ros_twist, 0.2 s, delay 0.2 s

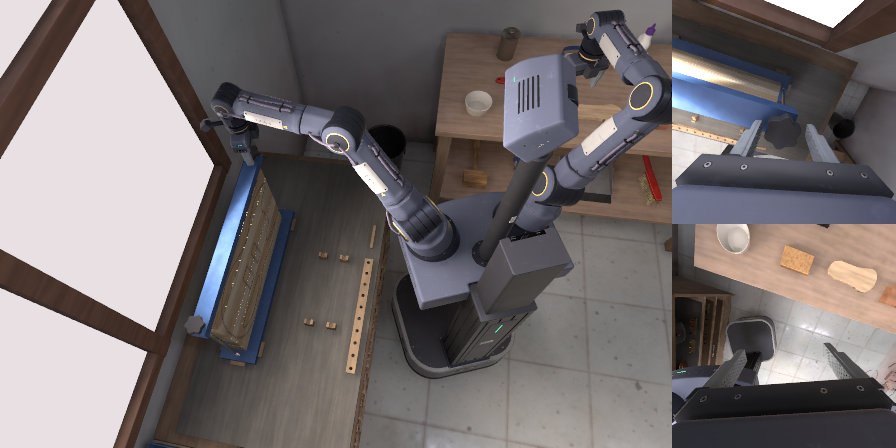R 355 -371 400, 0 0 -100, 0 -100 0, 110. L 373 623 420, 0 0 -100, 98 -17 0, 62. Base. Camera -491 441 1517, 46 -1 -89, -21 -97 -9

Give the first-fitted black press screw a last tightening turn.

right_twist: {linear: {x: 0.000, y: 0.000, z: 0.000}, angular: {x: 0.00, y: 0.00, z: 0.00}}
right_gripper: {position: 0.110}
left_twist: {linear: {x: -0.002, y: -0.001, z: -0.002}, angular: {x: 0.00, y: 0.01, z: 1.90}}
left_gripper: {position: 0.063}
cmd_vel: {linear: {x: 0.000, y: 0.000}, angular: {z: 0.00}}
